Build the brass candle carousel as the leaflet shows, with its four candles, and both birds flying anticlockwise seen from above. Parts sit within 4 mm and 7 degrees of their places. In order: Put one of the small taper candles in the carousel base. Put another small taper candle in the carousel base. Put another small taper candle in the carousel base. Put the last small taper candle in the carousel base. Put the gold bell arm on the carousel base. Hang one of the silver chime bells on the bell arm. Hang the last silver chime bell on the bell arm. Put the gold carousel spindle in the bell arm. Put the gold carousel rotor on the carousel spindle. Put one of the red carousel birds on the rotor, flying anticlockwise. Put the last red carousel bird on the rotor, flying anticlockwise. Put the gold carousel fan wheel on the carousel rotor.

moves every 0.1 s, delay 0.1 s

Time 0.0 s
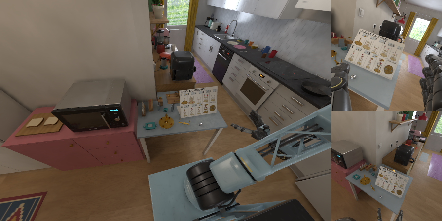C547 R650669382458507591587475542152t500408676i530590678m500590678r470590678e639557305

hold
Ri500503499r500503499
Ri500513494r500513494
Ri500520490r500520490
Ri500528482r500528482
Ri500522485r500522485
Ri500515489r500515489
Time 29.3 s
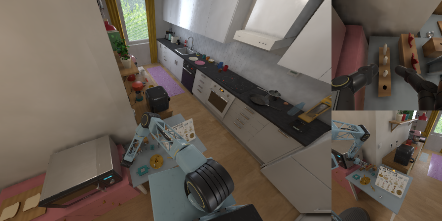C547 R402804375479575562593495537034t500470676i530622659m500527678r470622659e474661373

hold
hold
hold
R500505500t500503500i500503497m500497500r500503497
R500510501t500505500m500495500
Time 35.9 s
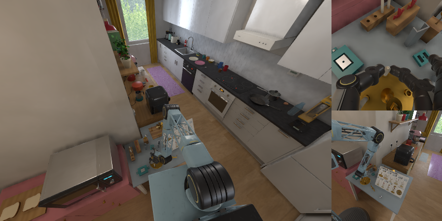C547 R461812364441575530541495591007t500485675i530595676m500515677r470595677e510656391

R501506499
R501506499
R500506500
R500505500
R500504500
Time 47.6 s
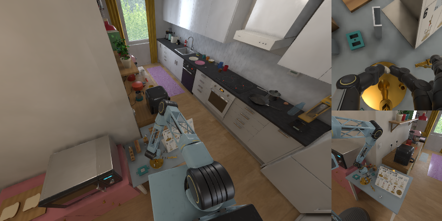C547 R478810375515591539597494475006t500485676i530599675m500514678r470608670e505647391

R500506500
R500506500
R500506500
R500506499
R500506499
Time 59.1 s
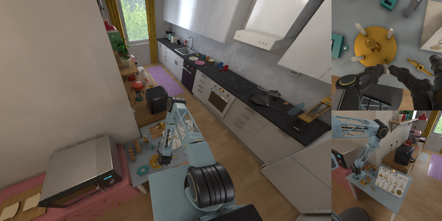C547 R491805354486595527582496557006t500484675i530598676m500513678r470595676e519642395

R501508500
hold
hold
hold
R499500500
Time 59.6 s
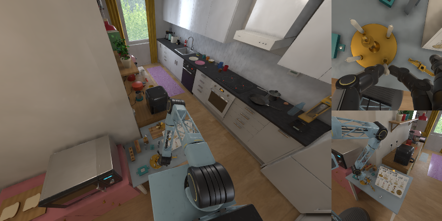C547 R491808354487595528583495556006t500484675i530598676m500513678r470595676e518646395

R498501502
R498501504
R497501505
R497501504
R497501504
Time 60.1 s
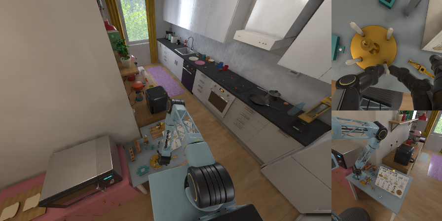C547 R490809356487595528583495556006t500484675i530598676m500513678r470595676e518645395

R498502504
R498503503
R499505501
R500506500
R500506499
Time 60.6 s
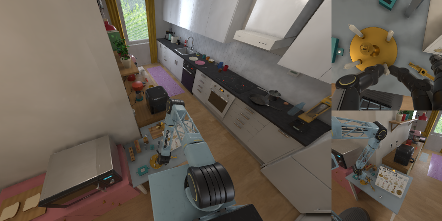C547 R489811357487595528583495556006t500484675i530598676m500513678r470595676e517646395

R500506499
R500506500
R500506500
R500506500
R500506500
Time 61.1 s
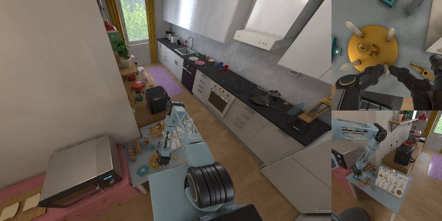C547 R489814357487595528583495556006t500484675i530598676m500513678r470595676e517649394

R500505500
R500500500
hold
hold
hold
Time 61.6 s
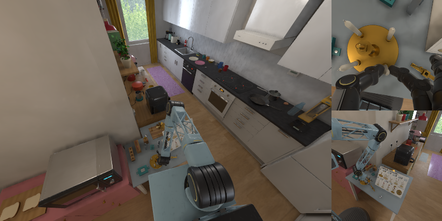C547 R489815357487595528583495556006t500484675i530598676m500513678r470595676e517650394

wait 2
Rt500510496i500500499m500485494
R501500500t500504499i500500499m500494498
Rt500499500i500501500m500500501
R500500500i500501500m500501500
Rt500499500
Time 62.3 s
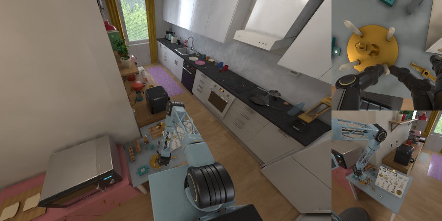C547 R489814357487595528583495556008t500483676i530599675m500514679r470595676e517650394

Rt500499500m500500499
Rt500498500m500502499
Rt500493499i500506497m500507499r500507497
Rt500489500i500516491m500511500r500516491
Ri500520487m500510500r500517491
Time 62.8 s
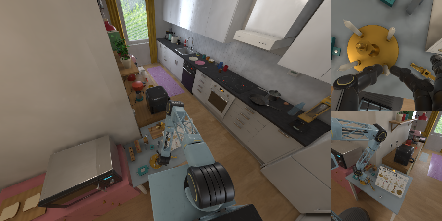C547 R489815357487595528583495556016t500479675i530601674m500518678r470598675e517650394

Rt500494500i500516488r500516490
Rt500498500i500509493r500514490
Ri500509492r500512491
Ri500508493r500509493
R500499500i500505496
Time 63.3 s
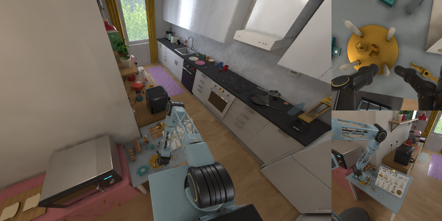C547 R489815357487595528583495556032t500471676i530619662m500527678r470622659e517650394

R500494500i500505496
R500488500i500505496
R501483500500503500500i500503497
R501480500499506499500
R503479501499511499500
